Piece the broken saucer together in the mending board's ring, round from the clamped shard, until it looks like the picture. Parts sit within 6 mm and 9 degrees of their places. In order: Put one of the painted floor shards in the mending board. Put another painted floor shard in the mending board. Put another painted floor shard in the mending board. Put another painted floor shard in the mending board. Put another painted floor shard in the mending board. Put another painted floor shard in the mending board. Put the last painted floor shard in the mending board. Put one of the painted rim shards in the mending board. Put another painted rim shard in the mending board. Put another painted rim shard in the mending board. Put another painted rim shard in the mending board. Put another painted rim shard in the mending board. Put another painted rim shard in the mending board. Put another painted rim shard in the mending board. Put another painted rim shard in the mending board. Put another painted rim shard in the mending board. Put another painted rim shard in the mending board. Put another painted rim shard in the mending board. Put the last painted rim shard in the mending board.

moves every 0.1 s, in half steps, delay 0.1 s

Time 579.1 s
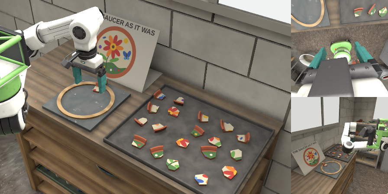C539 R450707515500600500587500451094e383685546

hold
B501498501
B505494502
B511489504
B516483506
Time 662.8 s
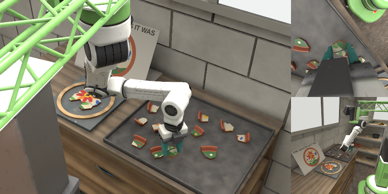C539 R523765496500600500407500464046e453719539

R445488617500490500500e401430530
R439492613500490500500e400428518
R434494608500490500500e402430504
R429494601500490500500e406434493
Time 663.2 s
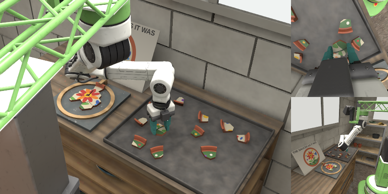C539 R512761520500600500409500458046e433704545

R424494593500490500500e413436482
R419496588500490500500e418440473
R414498581500490500500e423442466
R409500573500490500500e428446462
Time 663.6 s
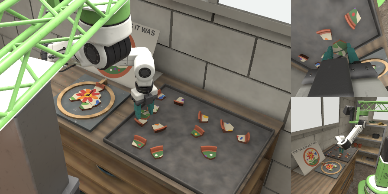C539 R496760541500600500413500451046e413690542

R404500568500490500500e433450455
R400500562502490500500
R392502553502490502500
R389504548500490502500
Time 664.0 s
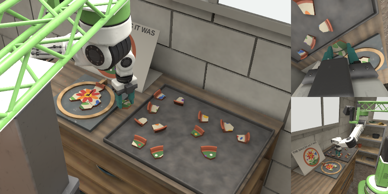C539 R475760556501600500417500445046e398679532

R384504540500490500500
R380506535500490500500
R375508527500490500500
R372508522500490500500
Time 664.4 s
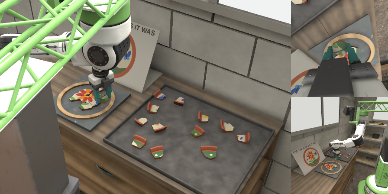C539 R450761565500600500421500439046e388671520

R379510513502490500500
R392514507502492500500
R424528502500494500500
R458540500
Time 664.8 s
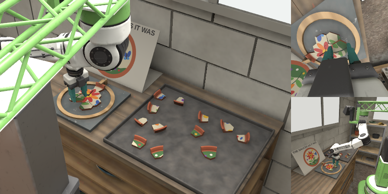C539 R424764568500600500426501433046e383667507

R486538500
R496526501
R500514500
hold
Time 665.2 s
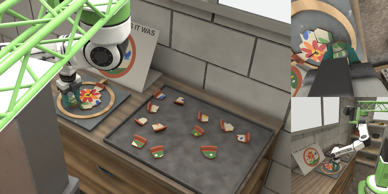C539 R418771568500600500426500432046e384671505

hold
hold
R500502500
R500508500
R502510502
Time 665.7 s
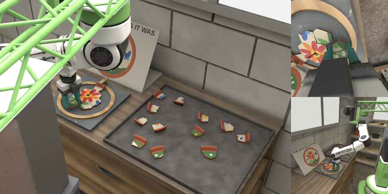C539 R418772568500600500426500432046e384672505

R502510502
R502510500
R500510500
R500510500
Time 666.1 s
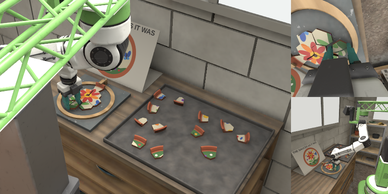C539 R419775569500600500426500432046e385674506

hold
hold
hold
R500500500500500500510
R500500500500500500506
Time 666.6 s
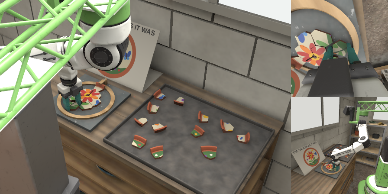C539 R419776569500600500426500432046e385674506

hold
hold
hold
R500496500505500495500
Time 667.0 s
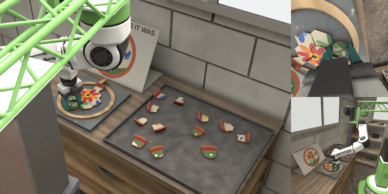C539 R419776569500600500426500432052e385675506

R500492500512500488500
R500492500516500484500
R502492502516500484500
R502494502511500488500
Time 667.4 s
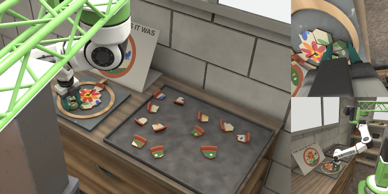C539 R419775569509599509427512433052e384676499

R502498502
R505500505
R509500509
R510500511
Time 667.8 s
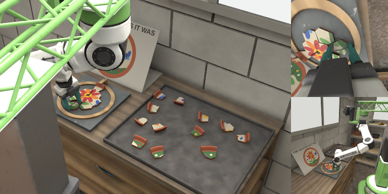C539 R419775569513598512427517433052e384677495

R510500513
R510498513
R510498511
R507500507
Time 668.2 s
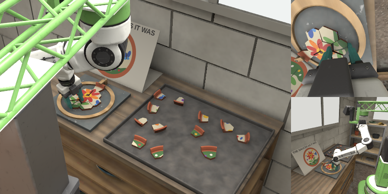C539 R422774572513599512427517433052e385678498

R505500505
hold
hold
hold
R500490498
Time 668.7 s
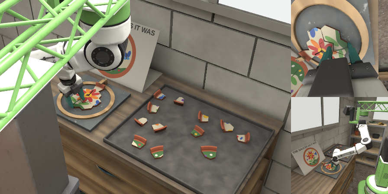C539 R423774573512599512427517433052e385678500

R499478496500498500470
R503456495500494500500
R516442496500486498500
R550448499502468498500
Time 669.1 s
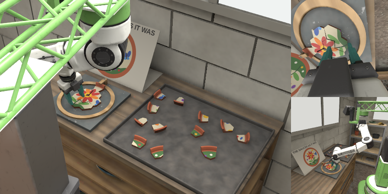C539 R423770573512599512429517432052e384675498

R585466500504452497500
R611480499506442497500
R618488494506438497500
R621492487506434497500
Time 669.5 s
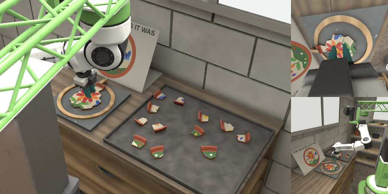C539 R442761572508598519459521411022e385677500

R623494481506432499500
R621496471506432499500e571606533
R616498464506432501500e589612528
R613500454506436501500e601608526
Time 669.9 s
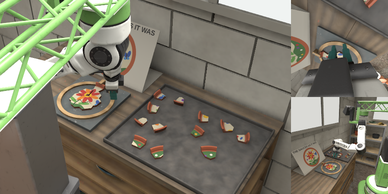C539 R468760567498597526507526404022e396696508

R610502448506440501500e610600523
R607504439504456501500e608584519
R602506431502474502500e599566513
R587508431500488502500
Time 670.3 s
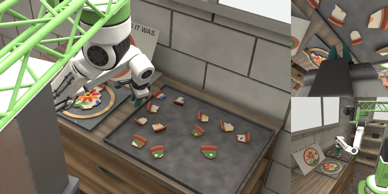C539 R492760555488596527542529414022e418717512

R574506435
R564506439e551514529
R560508439500500500500e541486577
R556510440e547468607
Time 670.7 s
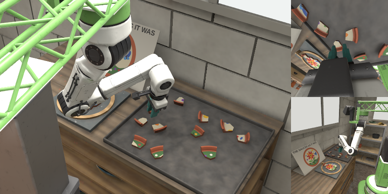C539 R507762541486595526544530416022e433725516

R547516447e549470592
R532530465e535484550
R516536484e514496514
R503528495
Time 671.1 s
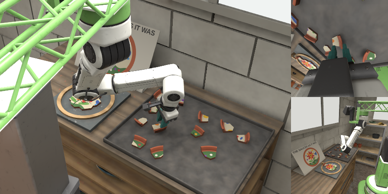C539 R516767532486595527544530416022e442719533

R498516502
R498506502
hold
hold
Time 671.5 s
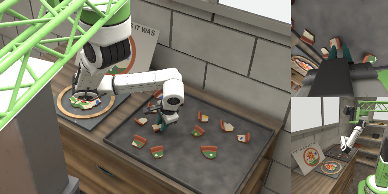C539 R516770532486595526545530416022e442719533

R500510502
R499520506
R497522506
R497518505
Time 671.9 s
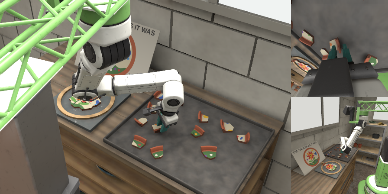C539 R516773533486595526545530416022e442719533

R498514502
R498510502
R498506502
hold
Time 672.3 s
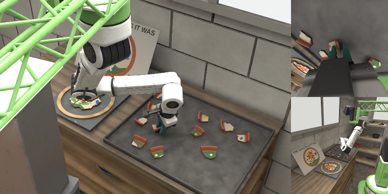C539 R515776533486595526545530416022e441719533

hold
R502498500500500500478
hold
hold
hold
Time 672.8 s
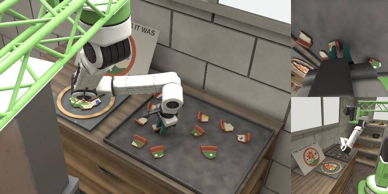C539 R516776534486595526545530416021e441719533

hold
hold
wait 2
R500492500
R500480500
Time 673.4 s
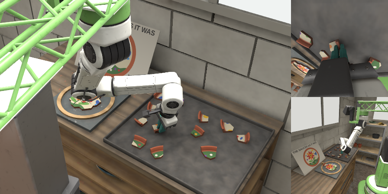C539 R516776534486595526544530416007e441719533

R496458503500498500500
R491440507500492500500
R475434522500478500500e489488512
R455442539500460502500e479462539
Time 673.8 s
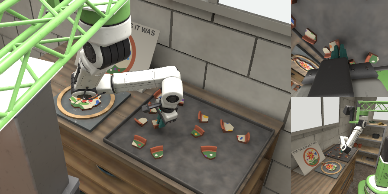C539 R515768534486596526547529417007e441718534

R435462557500442502500e461452538
R423478571500430500500e446458516
R416488576500424500500e437452513
R412492577500422500500e437436523
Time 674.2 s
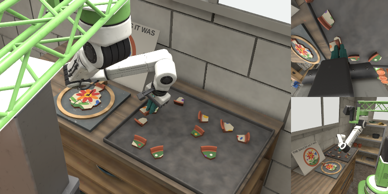C539 R502759546477596518575530441007e433710539

R412494577500422500500e439424527
R414494577500424500500e443418526
R414496579500424500500e449414523
R414498579500422500500e455430512
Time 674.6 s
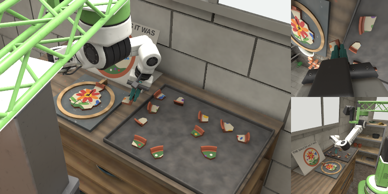C539 R483757562470595502595530492007e420695544

R414498579500422500500e464466491
R414500577500422500500e473496478
R412502577502424502500e483506478
R414504577502424502500e492506487
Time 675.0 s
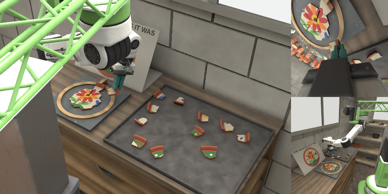C539 R464757579474595484583530547007e412686544

R414506577500424500500e499504496
R414510577500424500500e507502505
R417510572502426502500e512498514
R424512567502432502500e517494522
